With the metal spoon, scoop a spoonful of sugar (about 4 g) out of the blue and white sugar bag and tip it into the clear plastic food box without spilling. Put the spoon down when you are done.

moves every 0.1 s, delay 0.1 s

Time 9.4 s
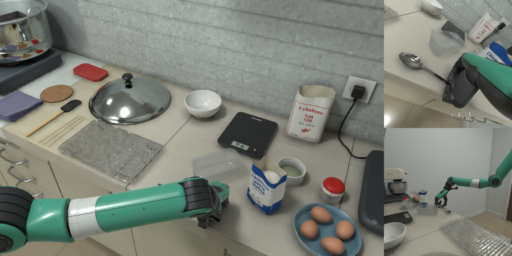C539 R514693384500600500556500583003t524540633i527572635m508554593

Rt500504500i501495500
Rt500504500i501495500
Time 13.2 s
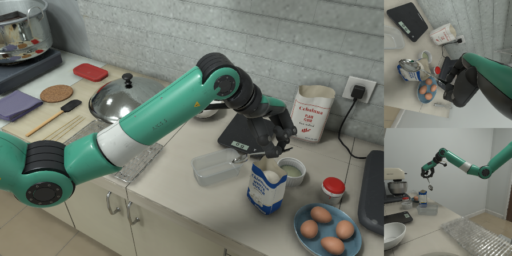C539 R553625383545580460562503578000t524544634i527567636m509555588

R517488509488502484500
R515490509488501485500
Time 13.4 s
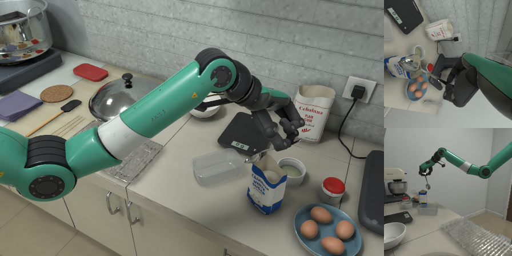C539 R558621384553570453564503577000t524544634i527567636m509555588

R512493508489501487500t502503498i501497498
R510495507492501490500
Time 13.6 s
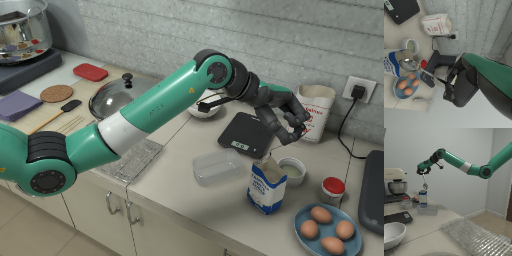C539 R562618386560559446565503576000t524544634i527567636m509555588

R506497506494500492500
R504499503496500495500
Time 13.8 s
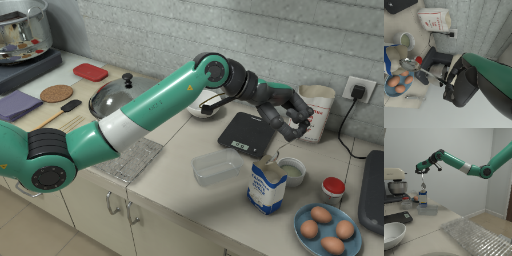C539 R564616387564551442566502575000t524544633i528567636m509555588

hold
hold
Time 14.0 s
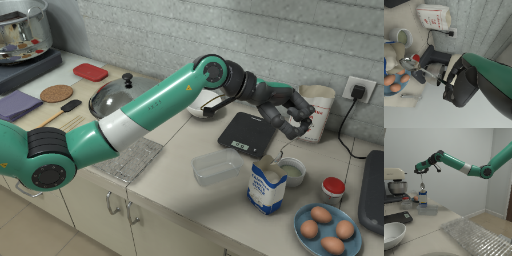C539 R565616388566546440566502575000t524543633i528567635m509555588

hold
R499506501
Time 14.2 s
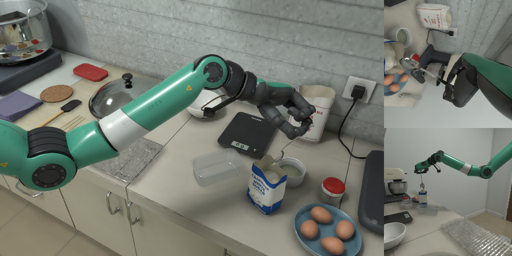C539 R565616388566546440566502575000t524543633i528567635m509555588

R499513501499499499500
R499522501
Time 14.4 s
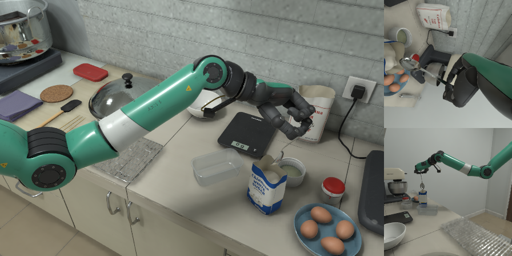C539 R565617388566546440566502575000t524543633i528567635m509555588

R498530501499499500500
R497534501498498500500
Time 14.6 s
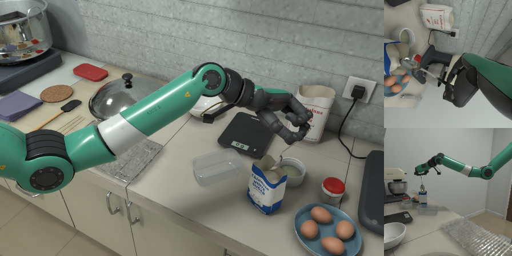C539 R565621388567545441566502575000t524543633i528567635m509555588

R496535502498498499500
R496534503498498499500
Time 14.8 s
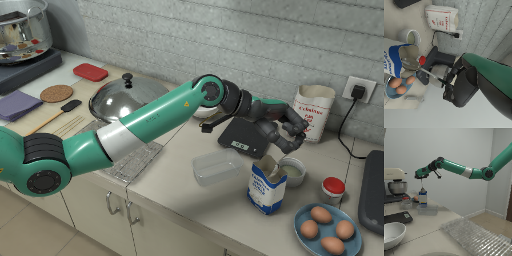C539 R565629388567544441565503576000t524543633i528567635m509555588

R496531503498499498500
R496527503498500497500
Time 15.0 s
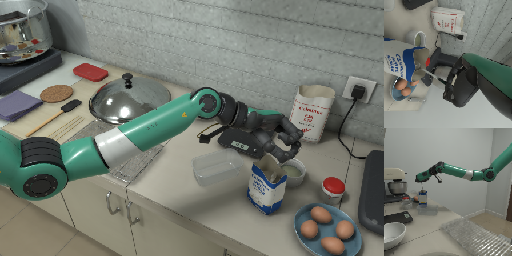C539 R564637389568543441564504577000t524543633i528567635m509555588

R495525503498500498500
R497520502
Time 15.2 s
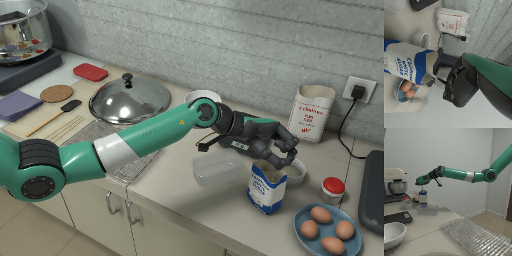C539 R563643390569540440564504577000t524543633i528567635m509555588

R498515502
R498512502501499501500
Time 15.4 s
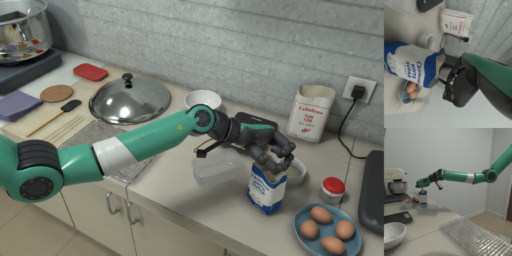C539 R562648390570539440564504577000t524543633i528567635m509555588

R499511501502499502500
R500509499503500504500
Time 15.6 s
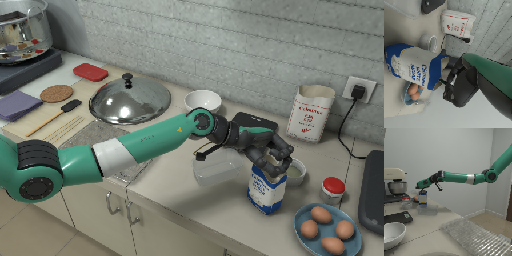C539 R562651391570540440564504577000t524543633i528567635m509555588

R501506499504500506500
R502504499505500507500
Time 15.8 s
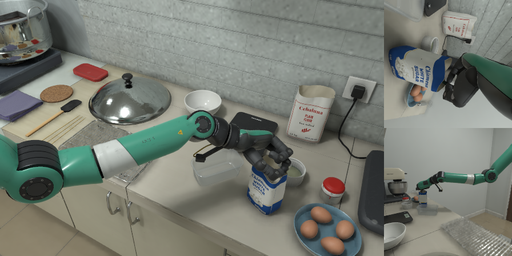C539 R562653390569543441564504577000t524543633i528567635m509555588

R502503499506500507500
R501503499506500506500
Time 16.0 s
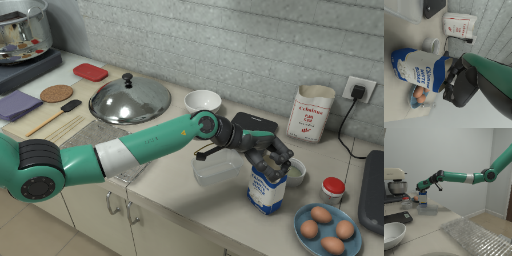C539 R562654390566548443563505577000t524543633i528567635m509555588

R501503500505500506500
R501501500504500505500
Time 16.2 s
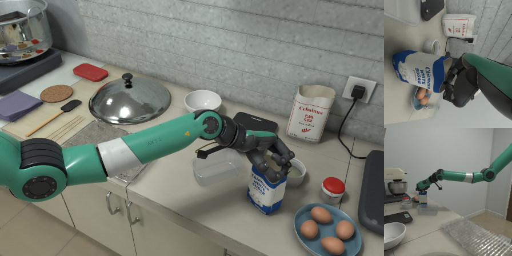C539 R562655390564554445563504577000t524543633i528567635m509555588

R501499500503500504500
R502496498503500504500
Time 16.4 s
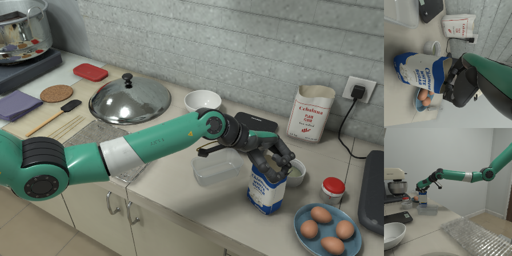C539 R562656390562558447563504578000t524543633i528567635m509555588

R504492497503500504500
R507489496505500506500
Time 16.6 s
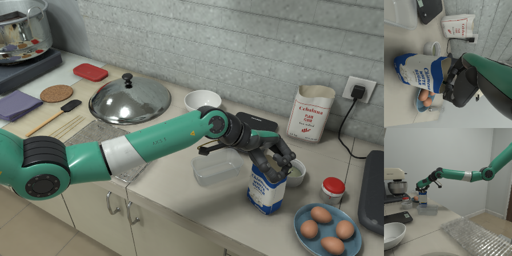C539 R563655390560561448563505578000t525543633i528567635m509555588

R509488494506501508500
R510489491507502509500
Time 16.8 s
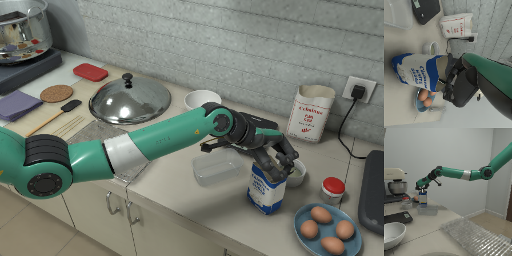C539 R564653389557565450563505578000t525543633i528567635m509555588

R510491490509502510500
R510493488510503511500
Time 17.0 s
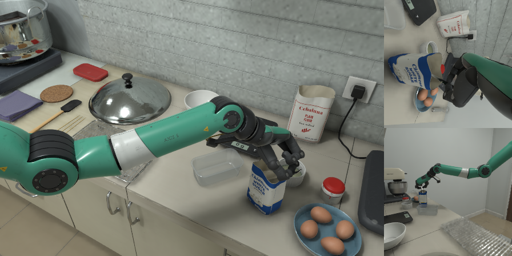C539 R566651388552571452563505577000t525543633i528567635m509555588

R509494486510505511500
R508496485511507511500
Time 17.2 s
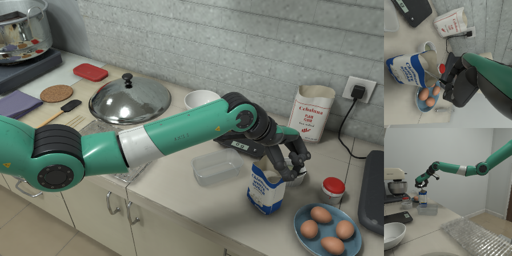C539 R568650385545578457565505576000t525543633i528567635m509555588

R506499484512508512500
R505501483512508512500
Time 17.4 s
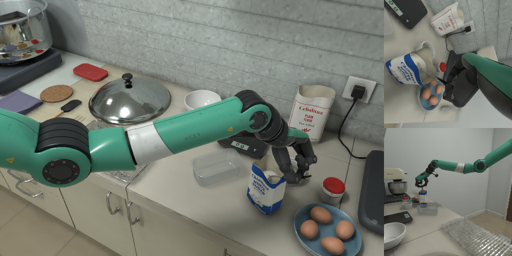C539 R569649382536585461568505573000t525543633i528567635m509555588

R504503485513508511500
R502505485513508511500
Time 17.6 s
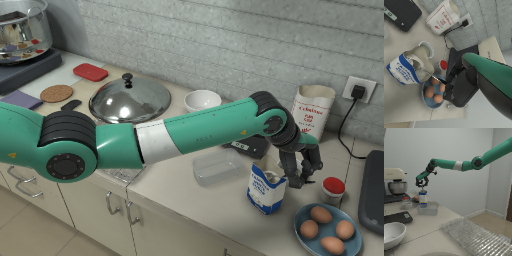C539 R570650379525591467572505569000t525543633i528567635m509555588

R500506486513508511500
R498505487513508510500
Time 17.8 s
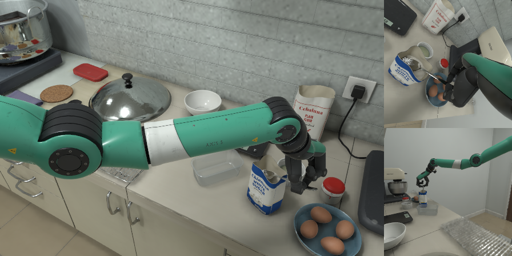C539 R570652376515596475576505565000t525543633i528567635m509555588

R497503487513509508500
R495500488512510507500
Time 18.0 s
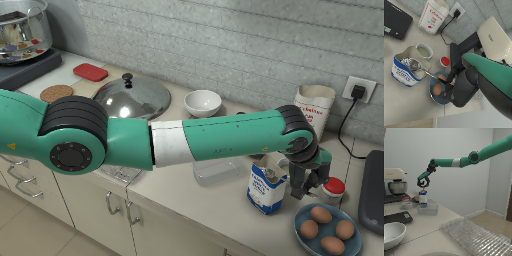C539 R570653373506598484580505560000t525543633i528567635m509555588

R493497489510511506500
R492496489509511505500
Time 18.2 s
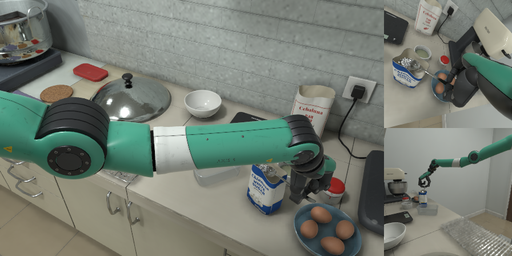C539 R568653371500600493584504554000t525543633i528567635m509555588

R491498491509510505500
R493498494507507504500
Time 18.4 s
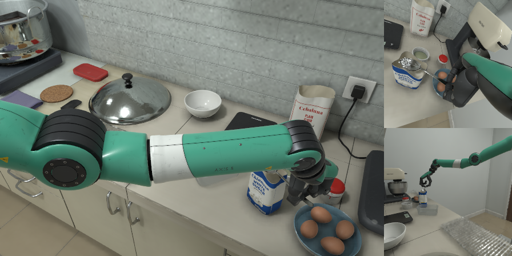C539 R566652369496600500588504547000t525543633i528567635m509555588

R496499496505505502500
R498499498
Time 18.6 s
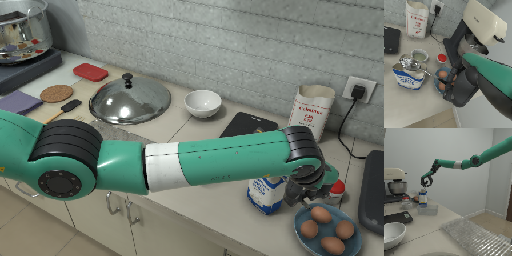C539 R565652368493600506591504542000t525543633i528567635m509555588

hold
hold
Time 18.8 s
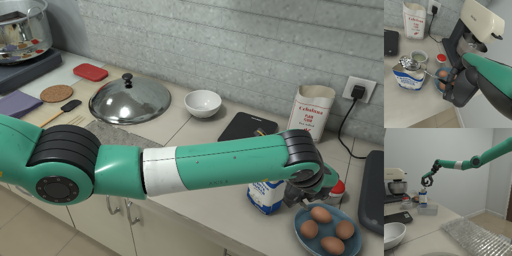C539 R564652367493599508592504540000t525543633i528567635m509555588

hold
hold
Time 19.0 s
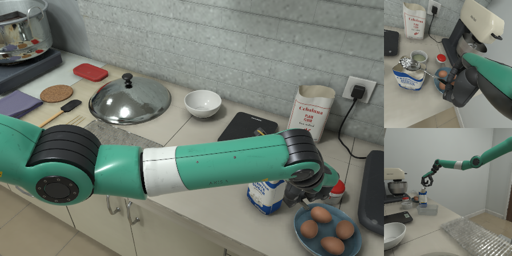C539 R564652367492599508592504540000t525543633i528567635m509555588

hold
R496499501500501500500
